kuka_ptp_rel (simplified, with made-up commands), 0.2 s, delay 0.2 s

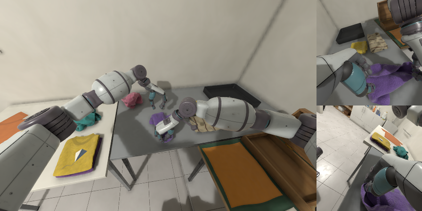R joints 83 57 -75 120 88 -55 -36, 539 -106 845, 0 0 -100, 0 100 0, 0, tips 22 48 153, 33 66 155, 7 64 154. L joints 96 18 -71 74 98 -77 -29, 738 -104 924, -29 5 -96, -9 99 8, 30, tips 21 -33 153, 30 -83 155, 6 -83 154. Torso joints 451. Base. Head -10 42. Camera 213 -15 1414, 73 -13 -67, -17 -98 0

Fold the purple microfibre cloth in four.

R: PTP_REL {A1 0.14, A2 0.04, A3 -0.19, A4 -0.04, A5 0.10, A6 0.12, A7 -0.08}
L: PTP_REL {A1 0.00, A2 -2.82, A3 -0.44, A4 -4.40, A5 0.57, A6 -1.84, A7 -1.49}
L: GRIP(29.7)
